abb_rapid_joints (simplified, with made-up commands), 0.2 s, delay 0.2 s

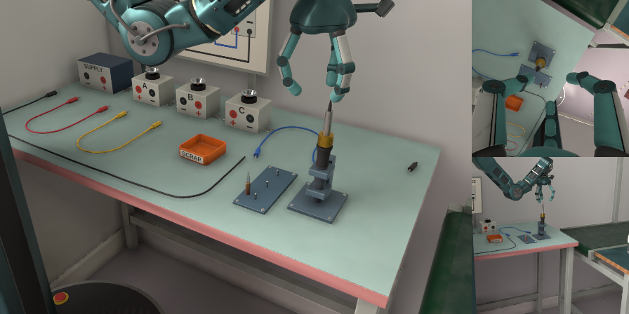R joints 26 37 96 41 -109 126, 550 -151 1061, 8 -4 -100, -66 -75 -3, 62, tips 0 -39 153, 34 20 152, -34 20 152. Torso joints 757. Camera 329 -806 1320, 11 86 -51, 99 -12 2
MoveAbsJ [25.8,36.8,95.6,41.0,-108.9,125.9], v10, fine, tool0;
g_MoveTo 61.7;
Set_thumb [0.0,-39.3,152.7];
Set_index [33.9,19.6,152.5];
Set_middle [-33.9,19.6,152.5];
Set_torso [756.6];

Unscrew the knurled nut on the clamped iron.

MoveAbsJ [22.0,40.5,79.4,40.6,-104.9,118.4], v400, fine, tool0;
g_MoveTo 61.9;
Set_thumb [0.0,-40.2,152.8];
Set_index [33.6,19.5,152.9];
Set_middle [-33.6,19.5,152.9];
